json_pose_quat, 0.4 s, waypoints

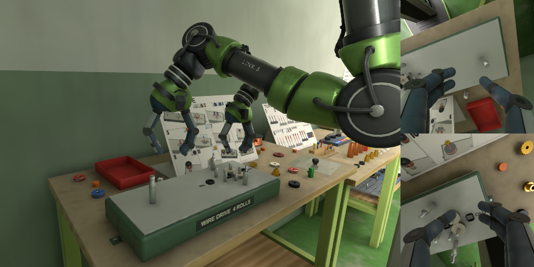R 384 37 124, -1 1 -100, -27 -96 0, 36, tips 0 -27 145, 12 26 146, -12 26 146. L 328 320 189, 0 -1 -100, 41 91 -1, 39, tips 0 29 145, 12 -28 147, -12 -28 147. Base. Camera -136 620 360, 75 -62 -24, -63 -77 3
{"right": {"position": [0.384, 0.037, 0.124], "rotation": [0.002, -0.991, 0.137, 0.003], "gripper": 0.036, "thumb": [0.000, -0.027, 0.145], "index": [0.012, 0.026, 0.146], "middle": [-0.012, 0.026, 0.146]}, "left": {"position": [0.328, 0.320, 0.189], "rotation": [0.003, 0.211, 0.977, -0.004], "gripper": 0.039, "thumb": [0.000, 0.029, 0.145], "index": [0.012, -0.028, 0.147], "middle": [-0.012, -0.028, 0.147]}, "base": [0.000, 0.000, 0.000]}

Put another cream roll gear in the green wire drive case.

{"right": {"position": [0.451, -0.116, 0.145], "rotation": [0.000, -0.984, 0.179, 0.003], "gripper": 0.037, "thumb": [0.000, -0.028, 0.145], "middle": [-0.012, 0.027, 0.146]}, "left": {"position": [0.329, 0.328, 0.193], "rotation": [0.000, 0.196, 0.981, -0.001], "gripper": 0.040, "thumb": [0.000, 0.029, 0.146]}}
